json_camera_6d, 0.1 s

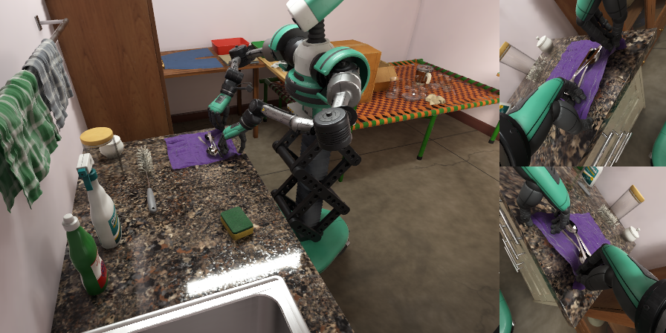R -121 -168 1372, 0 83 56, -65 43 -63, 0, tips 15 40 124, 22 49 125, 4 48 126, -13 47 122, -28 48 109. L -64 -66 1270, 0 82 57, 98 11 -16, 40, tips 15 -19 124, 21 -74 125, 4 -74 125, -13 -75 122, -28 -77 109. Base. Camera 826, -1 -82 -57
{"right": {"position": [-0.121, -0.168, 1.372], "rotation": [0.760, 0.363, -0.539, -0.650, 0.427, -0.629], "gripper": 0.000, "thumb": [0.015, 0.040, 0.124], "index": [0.022, 0.049, 0.125], "middle": [0.004, 0.048, 0.126], "ring": [-0.013, 0.047, 0.122], "little": [-0.028, 0.048, 0.109]}, "left": {"position": [-0.064, -0.066, 1.270], "rotation": [0.193, -0.562, 0.804, 0.981, 0.114, -0.156], "gripper": 0.040, "thumb": [0.015, -0.019, 0.124], "index": [0.021, -0.074, 0.125], "middle": [0.004, -0.074, 0.125], "ring": [-0.013, -0.075, 0.122], "little": [-0.028, -0.077, 0.109]}, "base": [0.000, 0.000, 0.000]}

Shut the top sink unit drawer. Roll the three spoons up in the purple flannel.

{"right": {"position": [-0.121, -0.168, 1.372], "rotation": [0.760, 0.363, -0.539, -0.650, 0.427, -0.629], "gripper": 0.001, "thumb": [0.021, 0.079, 0.103], "index": [0.018, 0.027, 0.114], "middle": [0.005, 0.036, 0.119], "ring": [-0.013, 0.047, 0.122], "little": [-0.028, 0.048, 0.109]}, "left": {"position": [-0.064, -0.065, 1.271], "rotation": [0.193, -0.562, 0.804, 0.981, 0.114, -0.156], "gripper": 0.031, "thumb": [0.015, -0.023, 0.124], "index": [0.021, -0.069, 0.125], "middle": [0.004, -0.069, 0.125], "ring": [-0.013, -0.070, 0.122], "little": [-0.028, -0.072, 0.109]}, "base": [0.000, 0.000, 0.000]}
